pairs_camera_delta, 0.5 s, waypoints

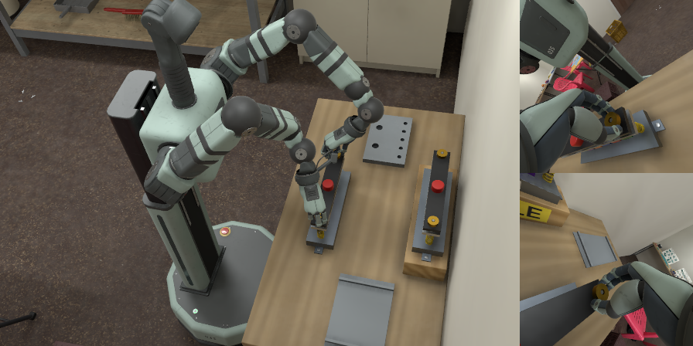R 162 121 1578, 12 60 79, 17 77 -62, 20, tips 12 21 104, 20 55 105, 5 53 105, -8 36 47. L 226 -58 1701, 13 61 78, 99 -14 -5, 21, tips 13 -22 105, 20 -55 105, 5 -55 105, -8 -36 46. Base. Camera 1461, -13 -61 -78

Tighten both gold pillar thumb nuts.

R: position x=+1 y=-2 z=+0 rotation rx=+0.9 ry=+4.2 rz=+5.5 grip=-15 thumb thumb_x=+5 thumb_y=+15 thumb_z=-4 index index_x=-1 index_y=-9 index_z=-3 middle middle_x=+0 middle_y=-7 middle_z=-3 ring ring_x=+0 ring_y=+0 ring_z=+0 | L: position x=+0 y=+0 z=+0 rotation rx=+0.9 ry=+4.0 rz=+5.4 grip=-15 thumb thumb_x=-1 thumb_y=-13 thumb_z=-4 index index_x=-1 index_y=+6 index_z=-2 middle middle_x=+0 middle_y=+5 middle_z=-2 ring ring_x=+0 ring_y=+0 ring_z=+0 | base forward=+0 left=+0 turn_left=+0.0
